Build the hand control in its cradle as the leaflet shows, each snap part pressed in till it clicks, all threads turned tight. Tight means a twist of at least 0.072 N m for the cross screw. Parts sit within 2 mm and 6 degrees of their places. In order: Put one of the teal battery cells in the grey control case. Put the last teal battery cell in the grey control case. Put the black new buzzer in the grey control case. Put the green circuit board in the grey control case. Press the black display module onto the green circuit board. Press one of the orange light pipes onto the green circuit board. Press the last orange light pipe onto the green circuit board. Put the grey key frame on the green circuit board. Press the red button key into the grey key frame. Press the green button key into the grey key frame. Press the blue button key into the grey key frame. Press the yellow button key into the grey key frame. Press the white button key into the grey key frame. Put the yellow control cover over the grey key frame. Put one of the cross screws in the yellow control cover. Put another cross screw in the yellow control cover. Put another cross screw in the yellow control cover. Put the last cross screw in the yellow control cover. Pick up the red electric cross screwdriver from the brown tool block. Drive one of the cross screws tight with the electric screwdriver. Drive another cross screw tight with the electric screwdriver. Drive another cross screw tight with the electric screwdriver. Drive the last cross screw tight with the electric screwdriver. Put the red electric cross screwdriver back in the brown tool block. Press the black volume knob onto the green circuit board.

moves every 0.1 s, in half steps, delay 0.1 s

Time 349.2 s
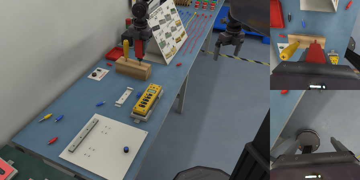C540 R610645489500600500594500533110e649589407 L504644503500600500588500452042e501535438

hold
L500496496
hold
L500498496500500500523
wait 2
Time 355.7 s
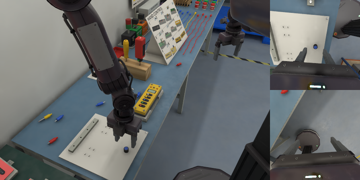C540 R610645489500600500594500533110e648589407 L488669377500600499590500456049e467526362

L503538499502500501500e505536518
L503528499e505528513
L503518499e504518506
L501508498
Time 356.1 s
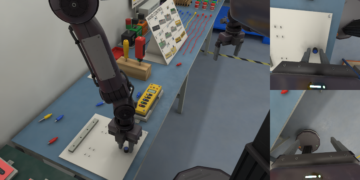C540 R610645489500600500594500533110e648589407 L488677377500600500590500456032e468534366

hold
hold
hold
L503498499500500500468
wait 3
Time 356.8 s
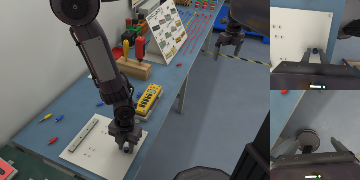C540 R610645489500600500594500533110e648590407 L488678377500600500590500456030e468535366

hold
hold
L503490499
L503476499
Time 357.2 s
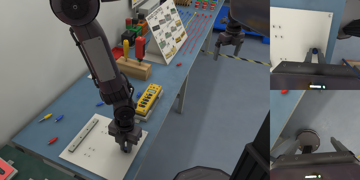C540 R610645489500600500594500533110e648590407 L488678377500600500590500456017e468535366

L502454501
L502428501
L507412510
L512410526
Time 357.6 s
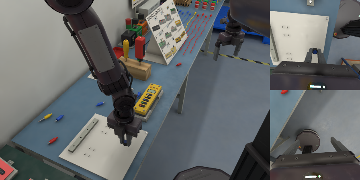C540 R609645489500600500594500533110e648590407 L488665377500600500590500456017e468527360

L522424548
L531446571
L534470588
L537488596
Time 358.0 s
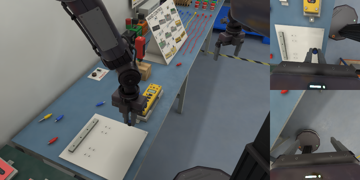C540 R610645489500600500594500533110e648590407 L493651390500600500590500456017e469518353

L538496595
L538498595
L539498593
L539498593
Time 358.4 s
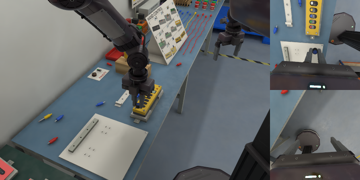C540 R609645489500600500594500533110e648590407 L501650411500600500590500456017e466527366

L540498595
L540498595
L539500593
L538500595
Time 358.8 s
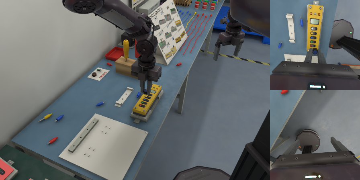C540 R610645489500600500594500533110e649590407 L509650432500600500590500456017e468536384

L536502594
L538508590
L534524579
L526546563
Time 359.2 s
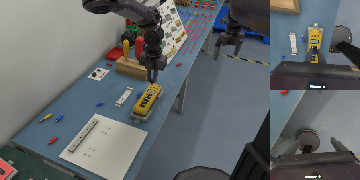C540 R610645489500600500594500533110e649590407 L517652453500600500590500456017e475543402

L517554539e540528547
L507544514
L502526501502500501500
hold
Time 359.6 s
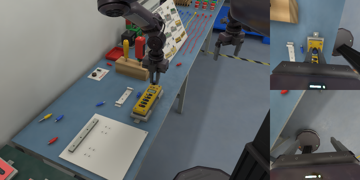C540 R610645489500600500594500533110e649589407 L520663460500600500590500456017e483549412

L501500498
hold
hold
L501504498
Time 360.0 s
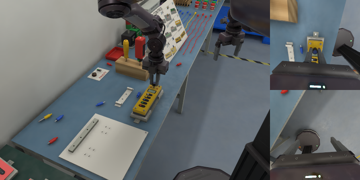C540 R610645489500600500594500533110e649589407 L520663460500600500590500456017e483550412

L501510498
L501510498
L501508498
hold
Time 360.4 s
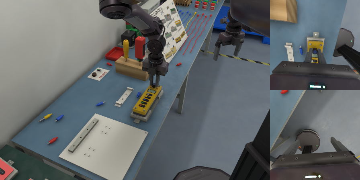C540 R610645489500600500594500533110e649589407 L520665460500600500590500456017e484551412

hold
L501500498
hold
hold
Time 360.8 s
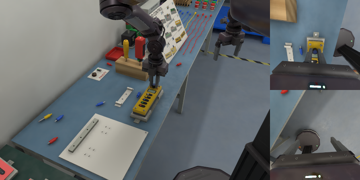C540 R610645489500600500594500533110e649589407 L520666460500600500590500456017e484551412

L501500498
L501504498
hold
L503502499
hold
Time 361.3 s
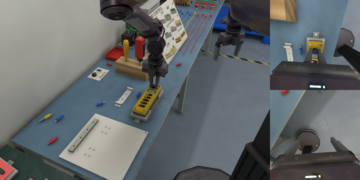C540 R610645489500600500594500533110e649589407 L520667460500600500590500456017e485551412

hold
L501510498
L501516498
L501524498
L501530498
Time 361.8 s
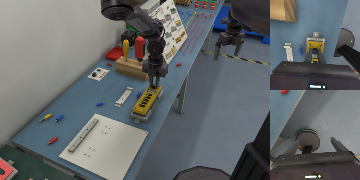C540 R610645489500600500594500533110e649589407 L520667460500600500590500456017e485552412

hold
L501528498
L501516498
L501506498
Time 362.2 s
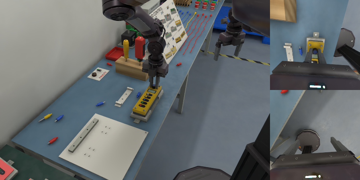C540 R610645489500600500594500533110e648589408 L520667460499600500590500456017e486552413

L501502498
hold
hold
hold
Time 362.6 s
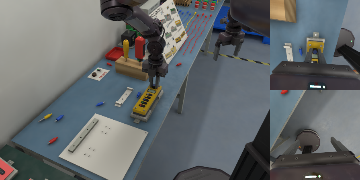C540 R610645489500600500594500533110e649590407 L520667460500600500590500456017e485552412

L501502498500500500524
hold
hold
hold
hold
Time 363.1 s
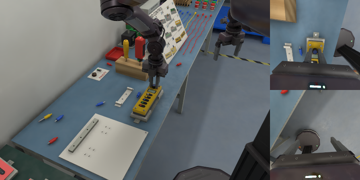C540 R610645489500600500594500533110e649589407 L520667460500600500590500456026e485552412

hold
L502496496
L501486498
L503470499
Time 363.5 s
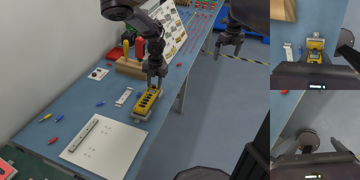C540 R610645489500600500594500533110e649589407 L520667460500600500590500456041e485552412

L503448497
L506430492e477466494
L515420481
L526420468
